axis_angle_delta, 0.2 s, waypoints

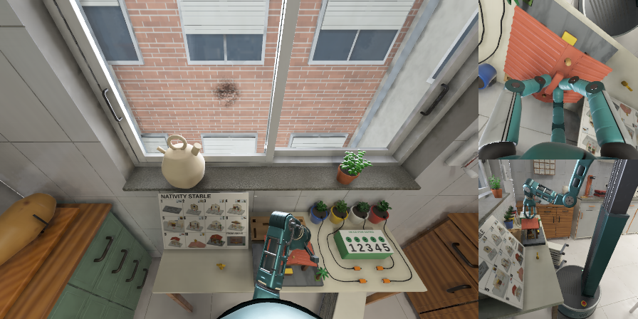R 466 -24 183, 9 4 -100, -42 91 0, 12, tips 0 -22 153, 9 5 148, -9 5 149. Base. Head 25 43. Camera 104 36 949, 66 31 -68, 42 -91 0

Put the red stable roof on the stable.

position: 0.0 0.0 0.0; rotation: 0.28 0.89 -0.36 0.1; gripper: 1.6; thumb: 0.0 -0.1 0.0; index: 0.2 0.1 0.1; middle: -0.3 0.1 0.0
base: 0.0 0.0 0.0
